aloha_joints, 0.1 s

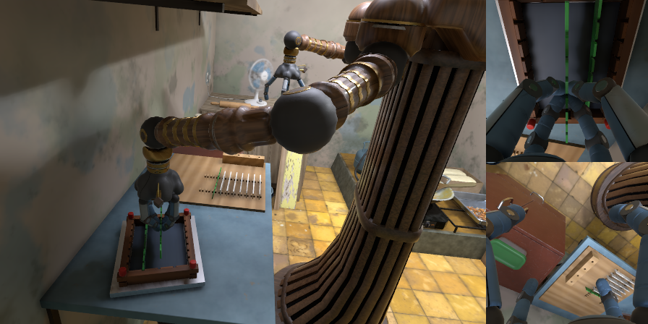R joints 97 83 -86 146 90 -98 -42, 372 -411 298, 0 0 -100, 0 100 0, 157, tips 0 -89 179, 89 0 179, 0 88 179, -88 0 179. L joints 71 85 -110 101 81 -72 -77, 613 478 98, 0 0 -100, 33 94 0, 7, tips 0 13 178, 13 -1 179, 0 -13 178, -12 0 178. Torso joints 457. Base. Camera 262 1150 665, 17 -89 -43, -97 -22 8
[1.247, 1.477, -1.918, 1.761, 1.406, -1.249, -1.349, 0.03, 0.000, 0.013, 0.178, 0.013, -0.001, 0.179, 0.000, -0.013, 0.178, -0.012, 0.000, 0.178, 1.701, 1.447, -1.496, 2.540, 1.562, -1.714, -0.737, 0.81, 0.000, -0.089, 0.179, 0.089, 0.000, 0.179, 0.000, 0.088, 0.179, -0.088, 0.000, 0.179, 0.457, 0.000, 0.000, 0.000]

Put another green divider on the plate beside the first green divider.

[1.255, 1.465, -1.931, 1.727, 1.403, -1.235, -1.377, 0.00, 0.000, 0.007, 0.175, 0.001, 0.003, 0.173, -0.003, -0.003, 0.173, -0.001, -0.001, 0.172, 1.700, 1.448, -1.494, 2.539, 1.565, -1.714, -0.737, 0.81, 0.000, -0.089, 0.180, 0.089, 0.000, 0.179, 0.000, 0.088, 0.179, -0.088, 0.000, 0.179, 0.456, 0.000, 0.000, 0.000]
